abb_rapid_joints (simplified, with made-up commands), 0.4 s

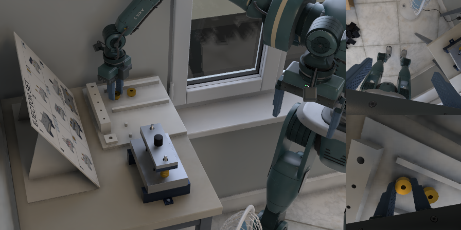R joints 20 103 -80 77 -51 40 -131, 173 -685 32, 1 0 -100, -100 5 -1, 28. L joints 117 9 -88 88 -63 97 -98, 385 -35 389, 0 0 -100, 0 -100 0, 110. Torso joints 485. Base. Camera 1318 185 1171, -66 -38 -65, -53 85 4
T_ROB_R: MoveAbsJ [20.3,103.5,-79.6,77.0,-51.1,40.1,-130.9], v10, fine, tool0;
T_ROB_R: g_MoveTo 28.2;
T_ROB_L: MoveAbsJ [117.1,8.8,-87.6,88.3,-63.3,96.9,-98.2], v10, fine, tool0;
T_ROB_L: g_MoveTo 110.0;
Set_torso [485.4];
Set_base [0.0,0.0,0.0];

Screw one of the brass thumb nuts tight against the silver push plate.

T_ROB_R: MoveAbsJ [20.3,112.6,-72.2,89.4,-57.3,44.1,-130.9], v200, fine, tool0;
T_ROB_R: g_MoveTo 0.0;
T_ROB_L: MoveAbsJ [117.1,8.7,-87.6,88.3,-63.3,96.9,-98.2], v10, fine, tool0;
